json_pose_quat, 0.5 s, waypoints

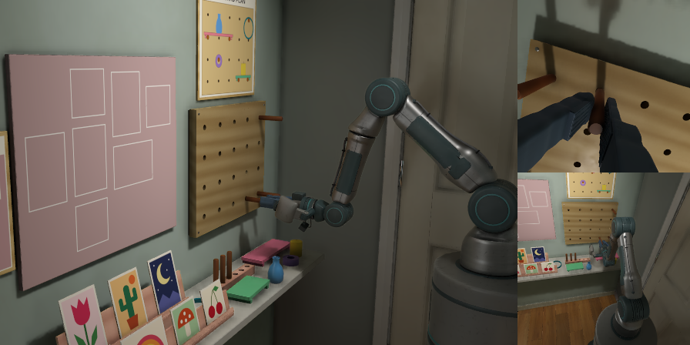R 699 150 211, 97 24 1, -24 97 0, 14. Base. Camera -457 1544 665, 63 -75 -19, -76 -65 2
{"arm": {"position": [0.699, 0.150, 0.211], "rotation": [0.704, -0.088, 0.700, 0.086], "gripper": 0.014}, "base": [0.000, 0.000, 0.000]}

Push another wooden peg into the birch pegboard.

{"arm": {"position": [0.730, 0.158, 0.213], "gripper": 0.000}}
